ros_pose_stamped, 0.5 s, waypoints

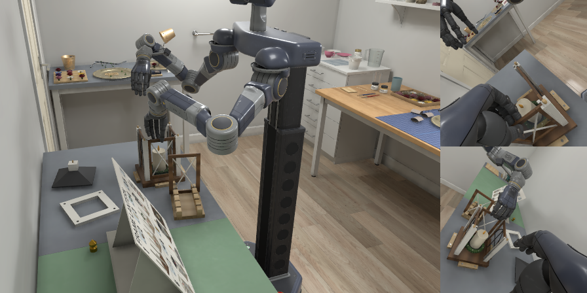R 411 -283 1139, 8 20 -98, 33 92 22, 96, tips 15 -10 124, 21 104 125, 4 104 125, -12 104 122, -27 101 104. L 412 5 1043, -1 3 -100, 5 100 3, 4, tips 16 -37 125, 21 -57 125, 5 -56 124, -12 -63 122, -28 -65 110. Base. Camera 700 1359 1647, -33 -85 -42, -94 35 2
right_pose: {position: {x: 0.4115, y: -0.2828, z: 1.1386}, orientation: {x: 0.169, y: 0.980, z: 0.107, w: 0.020}}
right_gripper: {position: 0.0960}
right_thumb: {thumb_x: 0.0148, thumb_y: -0.0099, thumb_z: 0.1237}
right_index: {index_x: 0.0209, index_y: 0.1036, index_z: 0.1250}
right_middle: {middle_x: 0.0038, middle_y: 0.1038, middle_z: 0.1250}
right_ring: {ring_x: -0.0125, ring_y: 0.1044, ring_z: 0.1218}
right_little: {little_x: -0.0274, little_y: 0.1013, little_z: 0.1039}
left_pose: {position: {x: 0.4123, y: 0.0050, z: 1.0435}, orientation: {x: -0.023, y: -1.000, z: -0.014, w: 0.004}}
left_gripper: {position: 0.0043}
left_thumb: {thumb_x: 0.0157, thumb_y: -0.0372, thumb_z: 0.1246}
left_index: {index_x: 0.0215, index_y: -0.0569, index_z: 0.1247}
left_middle: {middle_x: 0.0053, middle_y: -0.0561, middle_z: 0.1238}
left_ring: {ring_x: -0.0124, ring_y: -0.0630, ring_z: 0.1218}
left_little: {little_x: -0.0281, little_y: -0.0653, little_z: 0.1096}
base: {forward: 0.0000, left: 0.0000, turn_left: 0.000}

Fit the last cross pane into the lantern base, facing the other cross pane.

right_pose: {position: {x: 0.4115, y: -0.2829, z: 1.1386}, orientation: {x: 0.169, y: 0.980, z: 0.106, w: 0.020}}
right_gripper: {position: 0.0955}
right_thumb: {thumb_x: 0.0149, thumb_y: -0.0092, thumb_z: 0.1243}
right_index: {index_x: 0.0211, index_y: 0.1032, index_z: 0.1247}
right_ring: {ring_x: -0.0124, ring_y: 0.1048, ring_z: 0.1217}
right_little: {little_x: -0.0277, little_y: 0.1033, little_z: 0.1034}
left_pose: {position: {x: 0.3939, y: 0.0568, z: 1.0831}, orientation: {x: -0.048, y: -0.999, z: 0.007, w: 0.005}}
left_gripper: {position: 0.0117}
left_thumb: {thumb_x: 0.0157, thumb_y: -0.0330, thumb_z: 0.1246}
left_index: {index_x: 0.0216, index_y: -0.0601, index_z: 0.1255}
left_middle: {middle_x: 0.0043, middle_y: -0.0590, middle_z: 0.1251}
left_ring: {ring_x: -0.0124, ring_y: -0.0618, ring_z: 0.1218}
left_little: {little_x: -0.0272, little_y: -0.0633, little_z: 0.1097}
base: {forward: 0.0001, left: 0.0001, turn_left: 0.000}
